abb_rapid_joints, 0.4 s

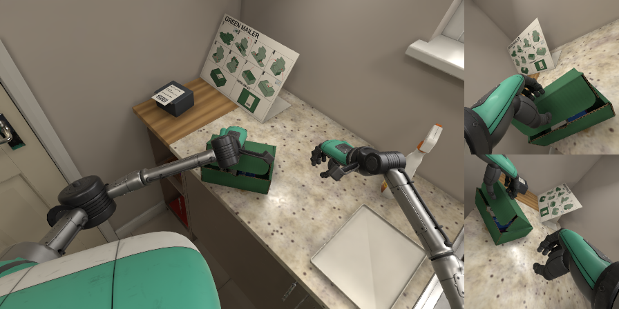R joints 83 59 -75 88 94 -50 -12, 598 -237 1083, 13 11 -99, 79 59 17, 26, tips 15 26 124, 21 66 125, 4 67 126, -13 67 122, -27 70 109. L joints 67 17 -63 89 18 -83 62, 610 6 1055, 25 2 -97, -97 -6 -25, 46, tips 15 -17 124, 21 -77 126, 4 -78 125, -12 -75 121, -28 -75 109. Torso joints 326. Base. Camera 42 -91 1708, 64 13 -76, 26 -96 5
T_ROB_R: MoveAbsJ [82.8,59.2,-75.1,87.9,93.5,-50.2,-11.6], vmax, fine, tool0;
T_ROB_R: g_MoveTo 25.5;
T_ROB_R: Set_thumb [14.7,26.2,124.0];
T_ROB_R: Set_index [20.8,66.4,125.3];
T_ROB_R: Set_middle [3.7,67.1,125.6];
T_ROB_R: Set_ring [-13.0,67.4,121.5];
T_ROB_R: Set_little [-27.3,69.6,109.5];
T_ROB_L: MoveAbsJ [67.4,17.0,-63.3,88.9,18.1,-82.7,61.6], vmax, fine, tool0;
T_ROB_L: g_MoveTo 45.7;
T_ROB_L: Set_thumb [15.0,-16.7,124.1];
T_ROB_L: Set_index [21.2,-77.2,125.5];
T_ROB_L: Set_middle [4.0,-77.6,125.3];
T_ROB_L: Set_ring [-12.4,-74.8,121.5];
T_ROB_L: Set_little [-27.6,-75.4,109.2];
Set_torso [325.8];
Set_base [0.0,0.0,0.0];

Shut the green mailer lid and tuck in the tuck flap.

T_ROB_R: MoveAbsJ [82.8,59.0,-75.1,87.7,93.5,-50.2,-11.7], vmax, fine, tool0;
T_ROB_R: g_MoveTo 25.8;
T_ROB_R: Set_thumb [15.4,25.9,124.2];
T_ROB_R: Set_index [20.8,65.8,125.3];
T_ROB_R: Set_middle [3.7,67.5,124.9];
T_ROB_R: Set_ring [-13.0,68.1,122.0];
T_ROB_R: Set_little [-27.3,69.7,109.5];
T_ROB_L: MoveAbsJ [64.4,19.2,-66.2,93.0,8.7,-79.0,67.0], vmax, fine, tool0;
T_ROB_L: g_MoveTo 24.9;
T_ROB_L: Set_thumb [15.9,-22.6,123.6];
T_ROB_L: Set_index [21.2,-73.2,125.0];
T_ROB_L: Set_middle [3.9,-73.3,124.3];
T_ROB_L: Set_ring [-12.5,-74.4,121.4];
T_ROB_L: Set_little [-27.6,-72.5,109.2];
Set_base [0.0,-0.1,0.0];
